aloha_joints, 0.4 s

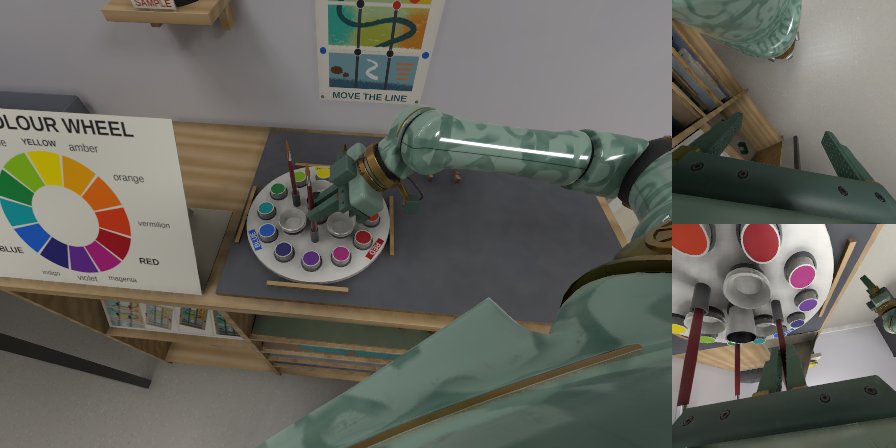R joints 36 64 -45 128 87 -57 5, 424 -165 936, 34 63 -70, -88 48 1, 8. L joints -24 12 -2 109 34 -84 40, 223 275 625, 10 -2 -100, -16 99 -4, 110. Torso joints 322. Base. Head -30 55. Camera 134 -36 1347, 50 -29 -82, -50 -87 0
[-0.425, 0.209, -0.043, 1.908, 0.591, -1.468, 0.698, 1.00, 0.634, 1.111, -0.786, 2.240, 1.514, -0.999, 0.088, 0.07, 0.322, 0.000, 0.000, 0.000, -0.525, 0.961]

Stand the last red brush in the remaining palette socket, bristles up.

[-0.425, 0.209, -0.043, 1.908, 0.591, -1.469, 0.698, 1.00, 0.607, 1.103, -0.794, 2.221, 1.489, -0.974, 0.060, 0.00, 0.322, 0.000, 0.000, 0.000, -0.523, 0.961]
